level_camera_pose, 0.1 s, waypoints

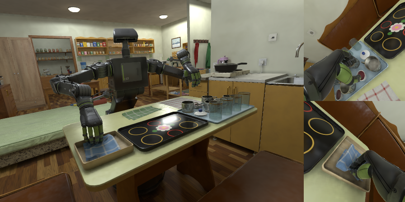R -247 297 613, 0 100 -2, 56 -2 -83, 0, tips 15 40 125, 23 52 126, 5 52 126, -12 47 122, -28 48 109. L 241 158 1035, 0 100 1, -43 -1 90, 43, tips 14 -18 124, 21 -76 125, 4 -76 125, -12 -77 121, -28 -79 109. Base. Camera 328, -2 23 97, 100 7 0
R438574403500600498556498417000t500500500i500500500m500500500r500500500l500500500 L560540509500600501457499590043t500500500i500500500m500500500r500500500l500500500 B500500500

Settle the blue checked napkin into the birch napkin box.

R439567402499600499557500418000t502521492i497488495m500494498 L560539509500600499457500590043m500501500r500501500
